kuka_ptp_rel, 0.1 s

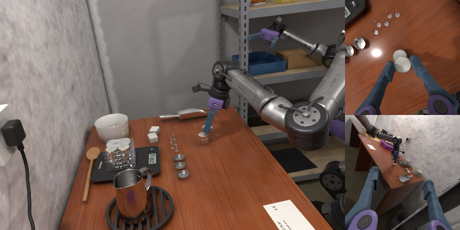R joints 35 29 -18 97 -65 74 -73, 495 -110 256, -2 100 -7, 96 4 26, 100. L joints 15 60 -12 113 50 -93 -131, 460 447 73, 30 14 -94, 42 -91 0, 36. Torso joints 165. Camera -30 1200 541, 59 -69 -42, -78 -62 -10

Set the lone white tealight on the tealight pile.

L: PTP_REL {A1 -0.02, A2 -0.17, A3 -0.25, A4 -0.86, A5 -0.27, A6 0.69, A7 -0.51}
L: GRIP(26.5)
